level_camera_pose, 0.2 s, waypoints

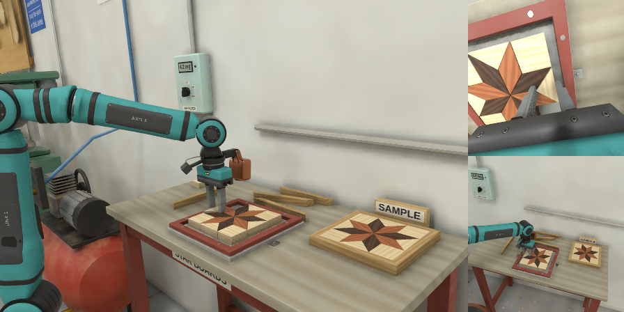R -78 392 1061, 0 100 0, -66 0 75, 36. Camera 1291, -2 22 97, 100 7 0
R481598515500600500434500575036

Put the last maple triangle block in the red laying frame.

R481598515500600500434500575047
